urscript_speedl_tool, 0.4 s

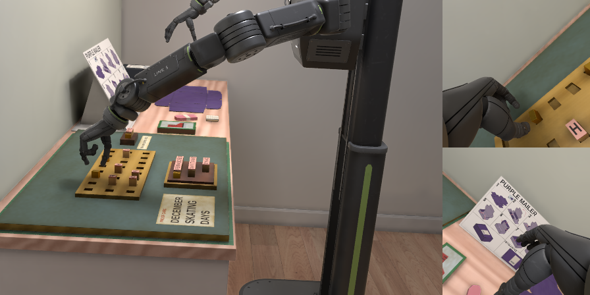R -126 243 2006, 0 100 0, -100 0 0, 81, tips 13 -10 103, 18 89 104, 3 90 105, -11 90 102, -24 88 86. L -287 469 1321, 0 100 0, 100 0 0, 15, tips 13 -20 105, 13 -59 105, 6 -36 62, -8 -33 55, -18 -33 50. Base. Camera 1343, 2 30 95, 100 -6 0

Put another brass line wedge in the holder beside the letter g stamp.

speedl(in_tool([0.000, 0.000, 0.000, 0.00, 0.00, 0.00]), a=5) # right
rq_move(0) # right
set_thumb([0.000, 0.000, 0.000]) # right
set_index([0.000, 0.000, 0.000]) # right
set_middle([0.000, 0.000, 0.000]) # right
set_ring([0.000, 0.000, 0.000]) # right
set_little([0.000, 0.000, 0.000]) # right
speedl(in_tool([0.024, -0.001, 0.055, -0.01, 0.00, 0.43]), a=5) # left
rq_move(207) # left
set_thumb([0.000, 0.000, 0.000]) # left
set_index([0.000, 0.000, 0.000]) # left
set_middle([0.000, 0.000, 0.000]) # left
set_ring([0.000, 0.000, 0.000]) # left
set_little([0.000, 0.000, 0.000]) # left
set_base([0.000, 0.000, 0.000])
